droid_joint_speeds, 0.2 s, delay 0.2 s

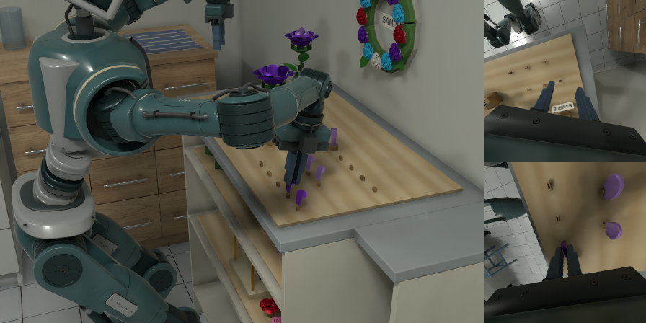R joints 117 62 -118 110 -71 89 -43, 384 -293 57, -19 2 -98, 98 -5 -19, 9. L joints 100 60 -75 98 98 -112 -173, 445 323 179, 1 -1 -100, 54 84 0, 41. Torso joints 313. Base. Camera -158 -1390 713, 32 83 -45, 93 -37 -2

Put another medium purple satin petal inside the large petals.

[0.16, 0.00, 0.13, -0.03, 0.16, 0.23, 0.04, 0.94, 0.00, 0.00, 0.00, 0.01, 0.00, 0.00, 0.00, 0.63, 0.000, 0.000, 0.000, 0.00]
